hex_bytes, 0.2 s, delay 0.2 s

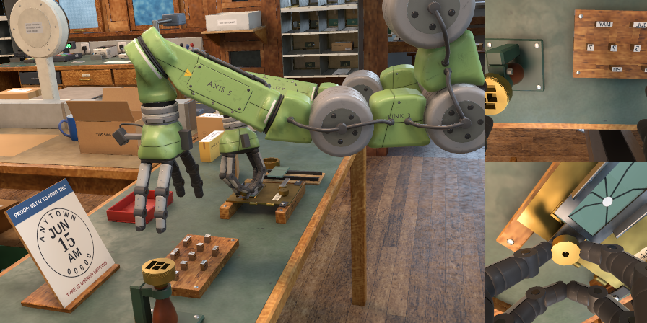R -24 470 1256, 9 97 -21, 91 0 40, 18, tips 19 -17 146, 18 17 146, -18 6 142, -18 -6 142. L -146 351 879, 0 100 0, 33 0 94, 126, tips 18 74 147, 18 -74 147, -18 -74 147, -18 74 147. Base. Camera 535, -2 30 95, 100 7 0

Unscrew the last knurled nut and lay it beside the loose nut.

8148587FF6A7809287FA7800800800800800800800800800800800800800800800800800800000800800800800800800800800800800800800800800800
